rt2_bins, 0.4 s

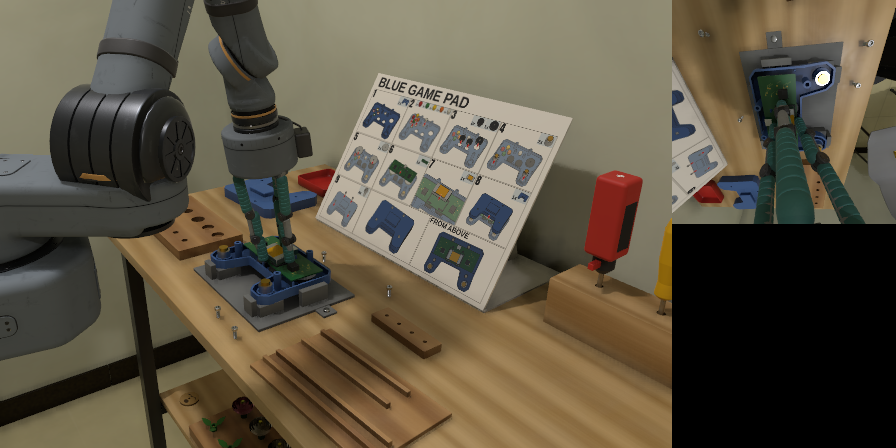R 428 149 61, 13 2 -99, -67 -73 -10, 34. Base. Camera 135 -668 486, 39 82 -41, 90 -43 0

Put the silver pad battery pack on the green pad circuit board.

0 128 128 127 128 128 128 200 128 128 128
